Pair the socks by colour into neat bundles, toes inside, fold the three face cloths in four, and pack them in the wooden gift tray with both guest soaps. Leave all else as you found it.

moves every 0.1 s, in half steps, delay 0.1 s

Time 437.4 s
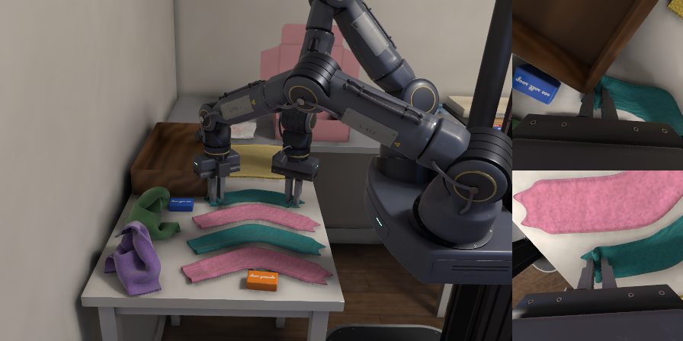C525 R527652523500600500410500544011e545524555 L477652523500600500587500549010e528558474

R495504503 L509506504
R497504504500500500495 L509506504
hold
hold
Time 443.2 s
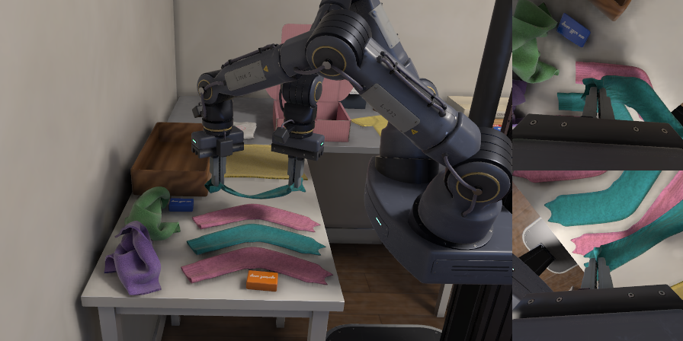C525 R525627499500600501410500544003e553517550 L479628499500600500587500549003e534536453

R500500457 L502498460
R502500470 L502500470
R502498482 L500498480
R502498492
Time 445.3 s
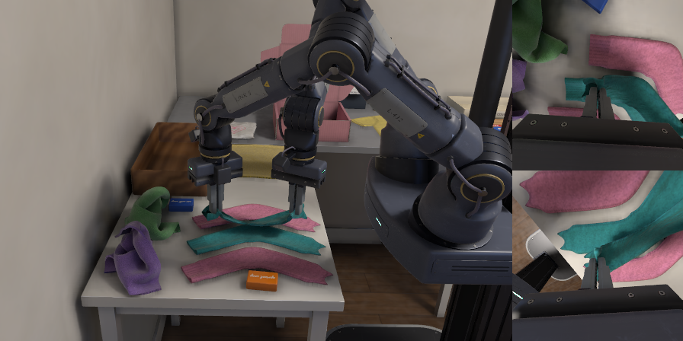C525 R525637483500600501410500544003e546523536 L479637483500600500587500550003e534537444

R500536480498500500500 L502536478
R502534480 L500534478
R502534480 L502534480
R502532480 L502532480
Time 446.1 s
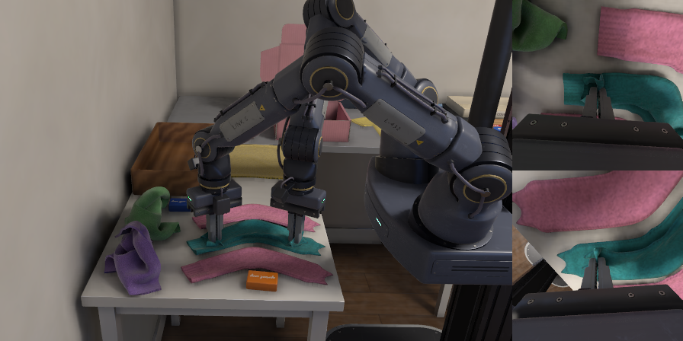C525 R525650476500600500410500544003e540532525 L480650475500600500587500549003e530542441

R502500498
L502498500
hold
hold
hold
R502500502
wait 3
R502498500500500500510 L502498500500500500510
R502498500500500500507 L502498500500500500507
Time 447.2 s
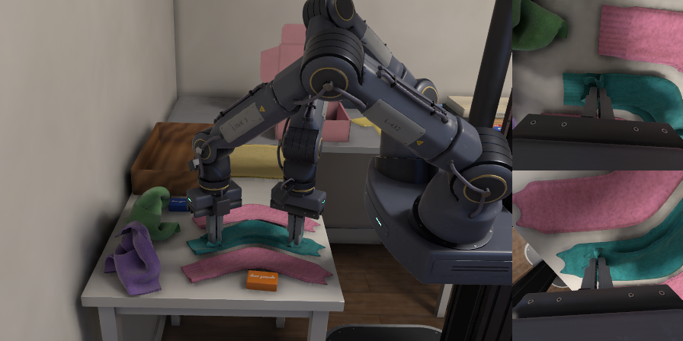C525 R525651476500600500410500544003e540532524 L479650475500600500587500549003e530542441

hold
hold
hold
R502500502500500500497
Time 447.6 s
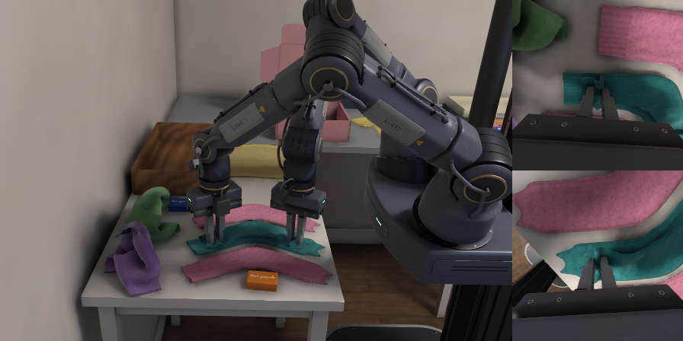C525 R525650476500600500410500544010e540532524 L480650475500600500587500550010e530542441

L502500500500500500497
R502500500500500500505
L502498500500500500505
hold
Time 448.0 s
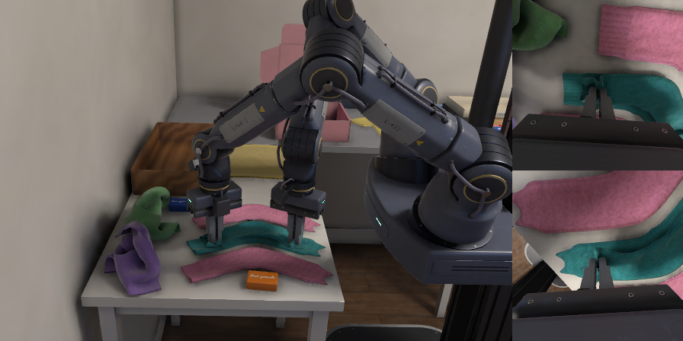C525 R525651476500600500410500544005e540532524 L480651475500600500587500550004e530542441

hold
hold
R504498501500500500507 L500500500500500500507
R506498499 L496500497
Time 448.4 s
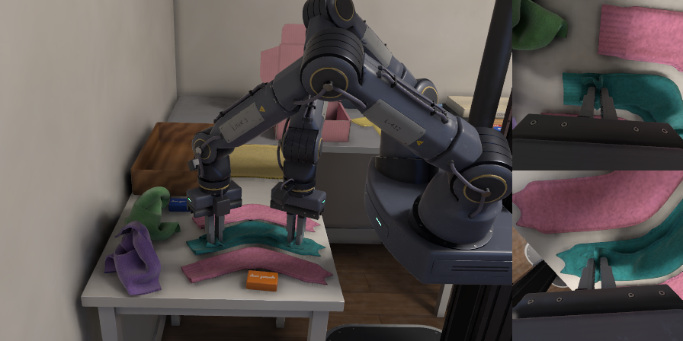C525 R525651476500600500410500544015e540532524 L480650475500600500587500549015e530542441

R509498498500500500506 L495498497500500500506
R509500496 L495498497
R509500496500500500506 L495498497500500500506
R511500496 L495500495
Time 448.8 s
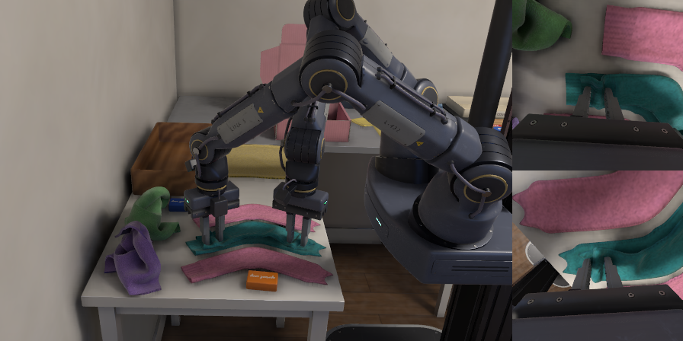C525 R526651475501600500410501544028e540532524 L478650474501600500587499549027e530543440

R511498496500500500507 L495498495500500502507
R509498496 L495498495
R509498496500500502506 L493498496500500500506
R509500496 L493500496
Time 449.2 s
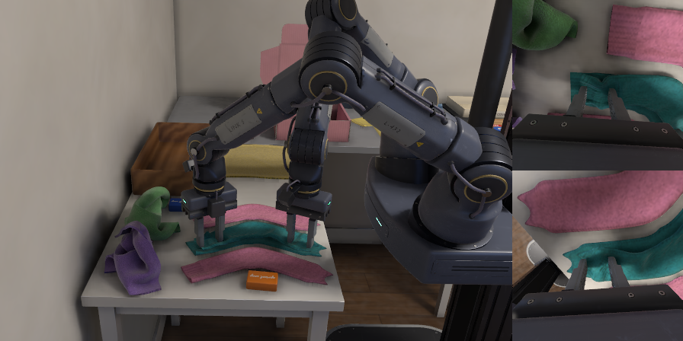C525 R528650474501600500410500544041e541532523 L477650473500600500587500550040e530543440

R509500496500500500506 L495500497500500500506
R509500498 L495498495
R509498498 L495498495
R511498498 L495498495
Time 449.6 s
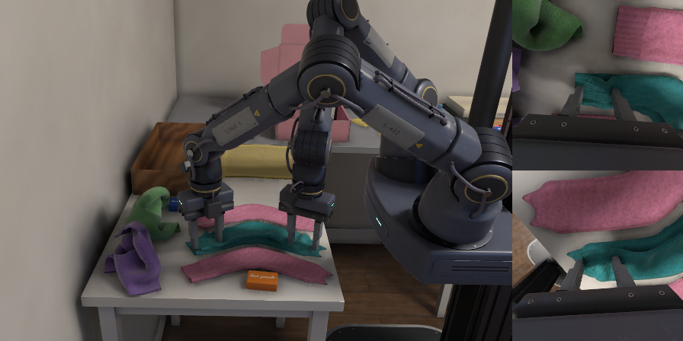C525 R529651473500600500410500544047e542531521 L475650472500600500587500550047e529544439

R509496498 L496496497
R504490499 L498490500
R502480500 L500478502
R501466504 L501466504
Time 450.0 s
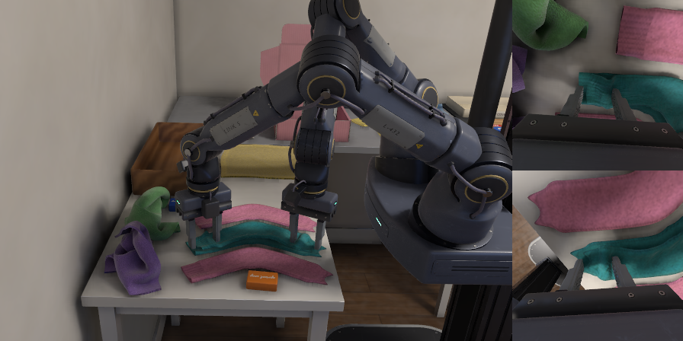C525 R530649473500600500410500544047e543531521 L474649471500600500587500550047e529545439

R502458513 L504458513
R501456525 L503456527
R501466535500500500496 L502464541500500500496
R500476543 L502474551
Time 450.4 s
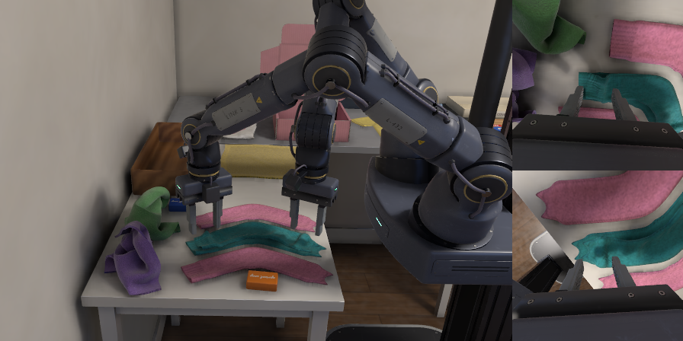C525 R530641476500600500410500544047e545526526 L474641475500600500587500549047e531541440

R500484543500500500494 L502484553500500500494
R500490541 L502492549
R502494533 L502496539
R500498522 L501498525
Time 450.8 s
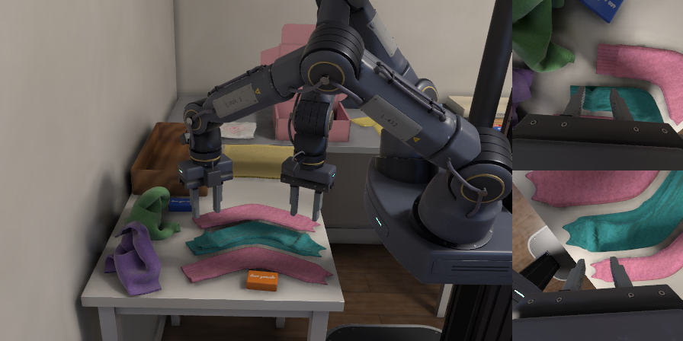C525 R530638485500600500410500544041e547522534 L474639485500600500587500550041e531541446

R502500513 L501498515
hold
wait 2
R501500504 L501500504
R500504510 L502504511
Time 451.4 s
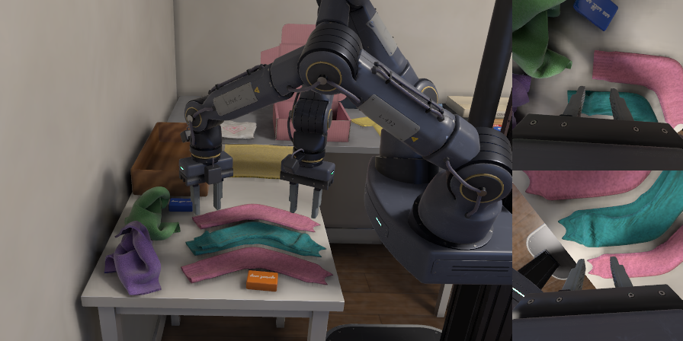C525 R530638487500600500410500544041e548522536 L474638488500600500587500550041e530542448

R500510518e494504511 L502510521
R501516527e491506513 L503516527498502502500
R502524533500498502500e490506510 L502524533
R502530533e489508506 L502530533
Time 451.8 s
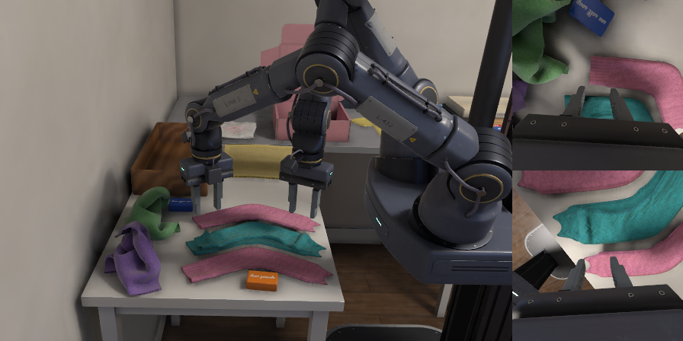C525 R530641490500600500410500544041e547522538 L474641491500600500587500549041e530543451

R503534527 L501534527
R500530518 L502530519
R502524511 L502524511
R503514505 L501514504
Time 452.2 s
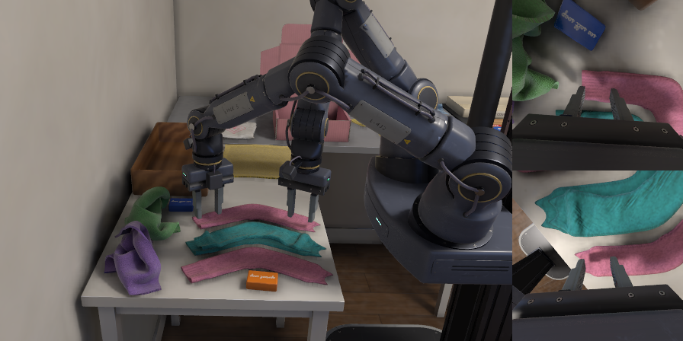C525 R529647496500600500410500543041e544524538 L474647497500600499587501549041e527548456

R502506502
L502500500
hold
hold
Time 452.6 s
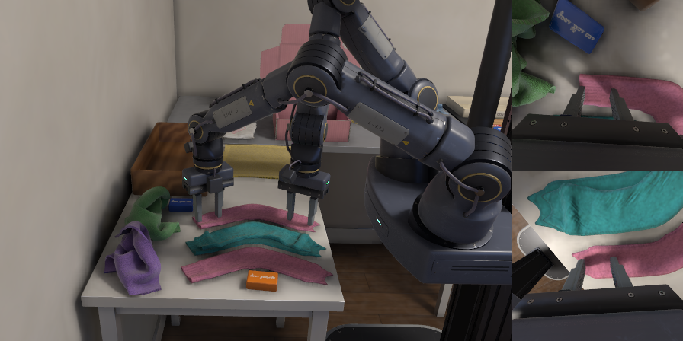C525 R529649497500600500410500543041e543525537 L474649498500600499587501549041e527549457

R502500498 L502500500
R502502498 L502502500
R502504500 L502504500
R502504500 L502506498
R502504500 L502506498
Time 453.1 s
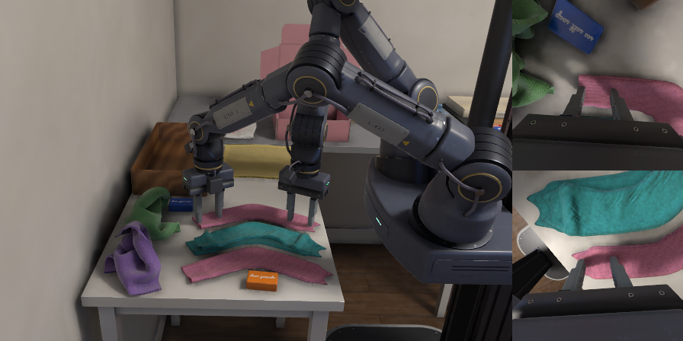C525 R529650497499600500410500543041e543525537 L474650498500600499587501549041e527550457

R502504500 L502506498
R500504500 L502506500500500500497
R500504500500500500497 L502506500
R502504498500500500493 L502506500500500500493
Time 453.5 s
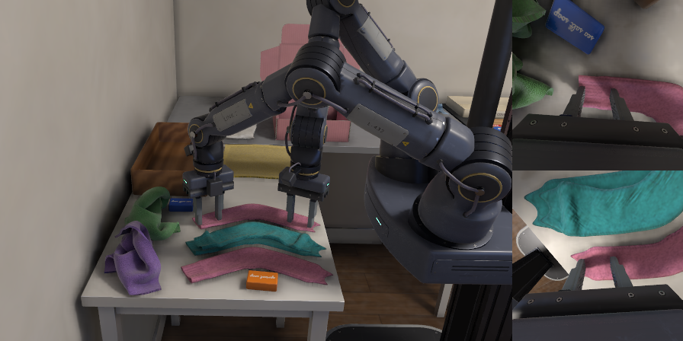C525 R529651497500600500410500543041e543526536 L474651498500600499587501549041e526550457

R502504500
R502504500
R502506500
R500504500500502500496 L504506501500500500495
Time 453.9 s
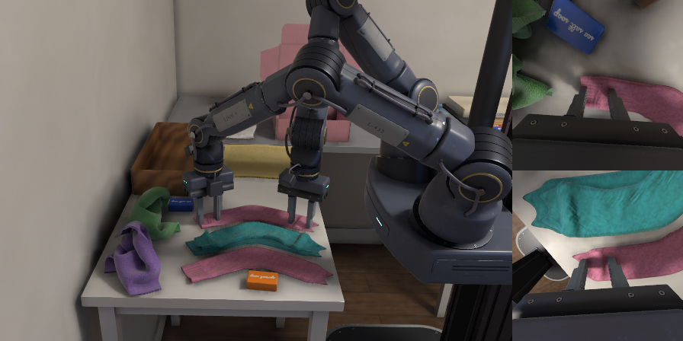C525 R529652497499600500410500543034e542526536 L474652498499600500587501549034e526551457

R498504502 L506506501
R497504504500500500494 L508506502500500500495
R497504505 L509504504
R497504505500500500495 L509504504500500498495
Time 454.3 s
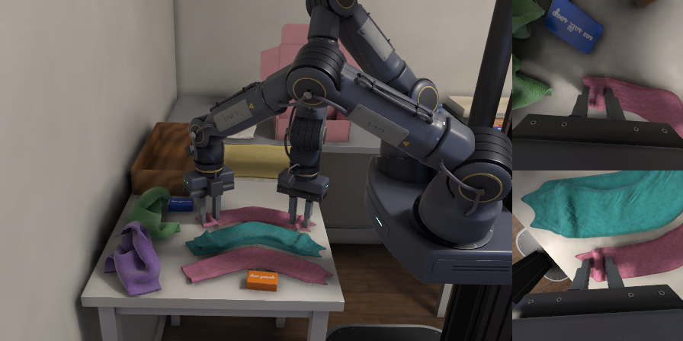C525 R529652497499600500410499543024e542526536 L474652498499600500587501549024e526550457

R495504505 L509506504
R495504503502500500495 L509506504500500500495
R495502503
R497504504500500500496 L510504502500500500495
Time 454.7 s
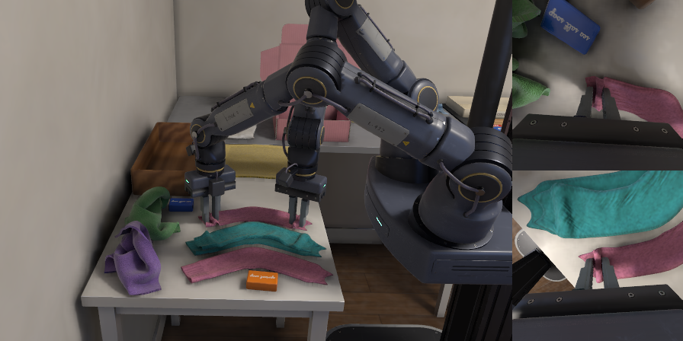C525 R528652497499600500410499543014e542527537 L475652499499600500587501549015e527550457

R497504505 L510506502500500498500
R497504505500500500497 L509506504500500498497
R495504505 L511504504
R495504505500500498495 L509504504
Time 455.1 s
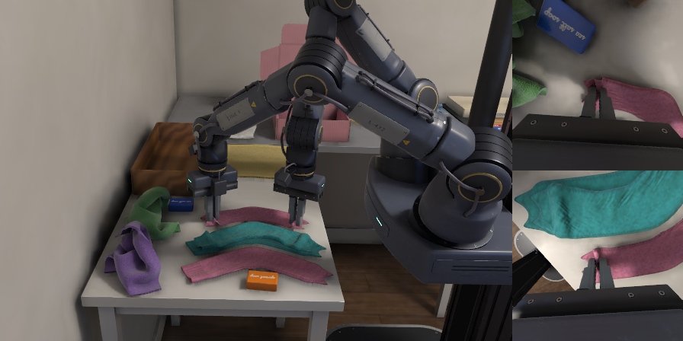C525 R527652498499600500410499543006e542527537 L476652499499600500587501549005e527549458

R495504505 L509506504
R497502504 L509506504
R497504504
L508504502
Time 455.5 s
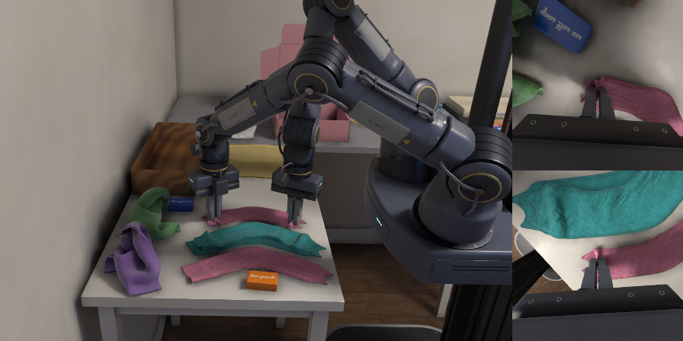C525 R526652498500600500410500543003e541527538 L477652500499600500587501549005e527549458

hold
hold
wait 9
L502498500500500500500
hold
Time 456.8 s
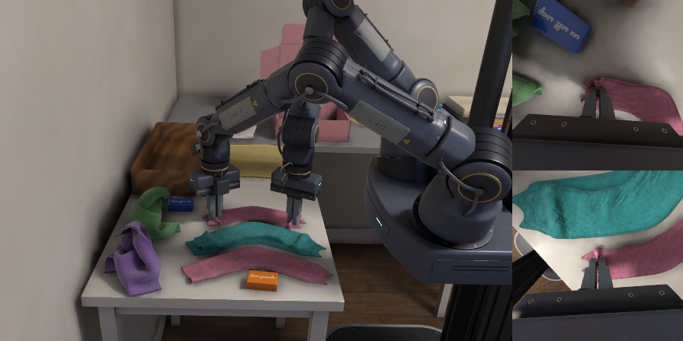C525 R525652498500600500410500543003e541527539 L478652500499600500587501549005e527549458

L502500500500500500495
hold
L502500500500500500504
hold
L502500500500500500495
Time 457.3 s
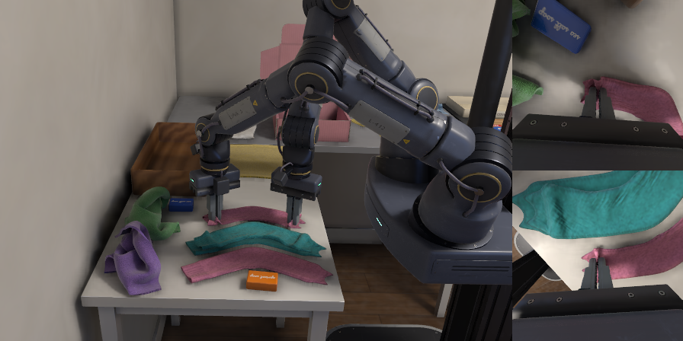C525 R525652498500600500410500543003e541527539 L478651500499600500587501549003e527549458

hold
hold
hold
hold
